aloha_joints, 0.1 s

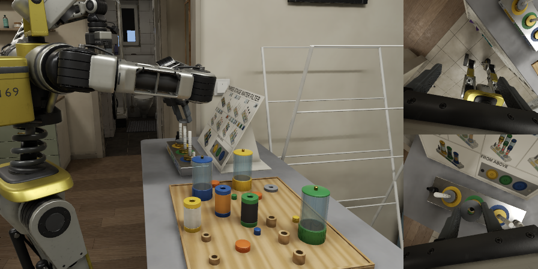R joints 79 27 -79 101 -120 89 68, 509 -73 168, 39 2 -92, 5 -100 0, 41. L joints 135 50 -100 118 127 -98 68, 320 179 361, 0 0 -100, 0 -100 0, 110. Torso joints 477. Base. Camera -294 -958 414, 69 68 -25, 70 -71 0
[2.355, 0.866, -1.749, 2.051, 2.213, -1.719, 1.188, 1.00, 1.381, 0.479, -1.374, 1.757, -2.092, 1.559, 1.178, 0.37, 0.477, 0.000, 0.000, 0.000]

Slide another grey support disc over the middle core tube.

[2.355, 0.866, -1.748, 2.051, 2.214, -1.719, 1.188, 1.00, 1.375, 0.482, -1.377, 1.759, -2.099, 1.553, 1.180, 0.32, 0.477, 0.000, 0.000, 0.000]
